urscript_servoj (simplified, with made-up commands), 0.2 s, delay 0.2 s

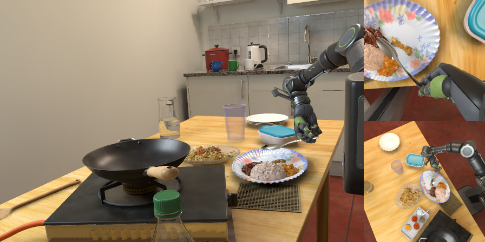R joints 167 57 -35 76 152 96 -162, 256 -421 83, -55 79 -26, 13 -23 -96, 0, tips 16 44 113, 26 59 112, 7 58 114, -12 47 56, -26 45 51. Torso joints 645. Camera 66 719 401, 49 -84 -21, -87 -49 -8
servoj([2.9165, 0.9887, -0.6141, 1.3256, 2.6558, 1.6770, -2.8326])
rq_move(255)
set_thumb([0.016, 0.044, 0.113])
set_index([0.026, 0.059, 0.112])
set_middle([0.007, 0.058, 0.114])
set_ring([-0.012, 0.047, 0.056])
set_little([-0.026, 0.045, 0.051])
set_torso([0.645])

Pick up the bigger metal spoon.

servoj([2.8141, 0.8461, -0.4510, 1.3846, 2.8306, 1.6952, -2.4483])
set_thumb([0.018, 0.060, 0.107])
set_index([0.024, 0.051, 0.110])
set_middle([0.006, 0.050, 0.110])
set_ring([-0.012, 0.047, 0.055])
set_little([-0.025, 0.045, 0.051])
